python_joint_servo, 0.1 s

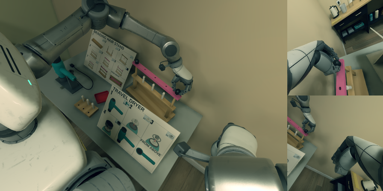R joints 149 126 -104 140 -90 85 -140, 367 -361 480, 23 -10 -97, 97 2 23, 0, tips 23 48 87, 19 51 134, 6 47 80, -10 43 71. L joints 103 32 -103 75 -47 36 151, 632 -124 296, -1 0 -100, -29 96 0, 18, tips 15 -32 134, 26 -67 135, 7 -66 136, -12 -47 60. Torso joints 731. Base. Camera 102 -264 861, 52 34 -78, 66 -75 11
right.servo_j([2.607, 2.207, -1.817, 2.449, -1.579, 1.475, -2.440])
right.gripper.move(0.000)
right.move_thumb(0.023, 0.048, 0.087)
right.move_index(0.019, 0.051, 0.134)
right.move_middle(0.006, 0.047, 0.080)
right.move_ring(-0.010, 0.043, 0.071)
left.servo_j([1.804, 0.559, -1.792, 1.308, -0.823, 0.625, 2.643])
left.gripper.move(0.018)
left.move_thumb(0.015, -0.032, 0.134)
left.move_index(0.026, -0.067, 0.135)
left.move_middle(0.007, -0.066, 0.136)
left.move_ring(-0.012, -0.047, 0.060)
torso.move(0.731)
base.move(0.000, 0.000, 0.000)

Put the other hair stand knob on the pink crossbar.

right.move_index(0.019, 0.051, 0.135)
right.move_ring(-0.011, 0.043, 0.072)
left.servo_j([1.801, 0.556, -1.793, 1.305, -0.823, 0.624, 2.641])
left.gripper.move(0.003)
left.move_thumb(0.013, -0.044, 0.131)
left.move_index(0.025, -0.062, 0.134)
left.move_middle(0.007, -0.060, 0.133)
